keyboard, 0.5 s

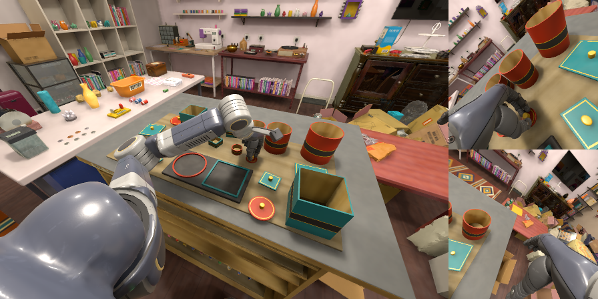R 427 172 250, 0 100 0, 58 0 81, 96, tips 15 -12 123, 21 106 124, 4 106 125, -13 107 122, -28 104 102. L 100 395 438, 0 100 -1, -57 -1 -82, 9, tips 15 -32 124, 24 -57 125, 6 -55 125, -10 -40 66, -21 -39 59. Base. Head 36 40. Camera 427, 0 64 76, 100 0 0

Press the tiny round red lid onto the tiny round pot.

L> x9 thumb 1 -7 -2 index 0 3 0 middle 0 3 -1 ring 0 0 -2 little 0 0 -1
